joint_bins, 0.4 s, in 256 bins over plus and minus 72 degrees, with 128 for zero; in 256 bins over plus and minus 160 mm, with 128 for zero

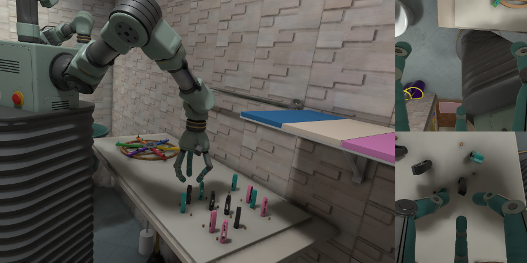R joints 47 132 -90 119 -92 56 57, 75 -603 940, 1 0 -100, 0 100 0, 38, tips 0 -28 146, 24 14 146, -23 14 146. L joints 107 20 -68 120 -110 132 -31, 326 53 1166, 0 0 -100, 0 -100 0, 142, tips 0 82 147, 71 -41 147, -71 -41 147. Torso joints 384. Base. Camera -642 -867 1279, 91 33 -25, 36 -93 10

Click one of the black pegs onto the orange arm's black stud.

128 127 125 127 127 126 128 70 128 128 128 128 128 128 128 128 128 128 128 128 128 128 128 128 255 128 128 128 128 128 128 128 128 128 128 128 128 128
